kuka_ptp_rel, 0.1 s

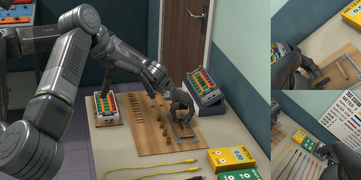R joints 126 56 -76 114 -91 99 -123, 434 -229 358, 0 0 -100, 100 0 0, 96, tips 15 -12 123, 21 106 124, 4 106 125, -13 107 122, -28 104 102. L joints 100 11 -111 62 68 -54 66, 683 51 40, 0 1 -100, -100 -3 0, 19, tips 15 -29 124, 23 -64 125, 6 -64 125, -10 -40 66, -21 -39 60. Torso joints 218. Base. Camera 300 -1028 856, 16 84 -52, 98 -19 0

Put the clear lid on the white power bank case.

L: PTP_REL {A1 -0.40, A2 0.01, A3 0.02, A4 -0.14, A5 -0.37, A6 0.46, A7 0.10}
L: GRIP(19.3)
